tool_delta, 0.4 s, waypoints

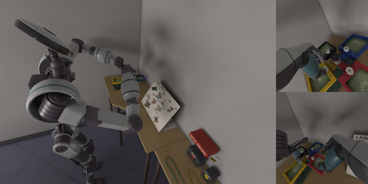R -56 746 1207, -34 78 52, 85 1 53, 20, tips 22 30 153, 23 87 155, 8 54 92. L -147 864 1406, 0 100 1, -1 1 -100, 27, tips 21 -34 153, 34 -82 155, 9 -82 154. Base. Camera 1019, 2 62 78, 100 -3 0

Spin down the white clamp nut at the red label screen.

R469500619502515497501t500500500i500500500m500500500 L500500500500500500499t500500500i500500500m500500500 B500500500
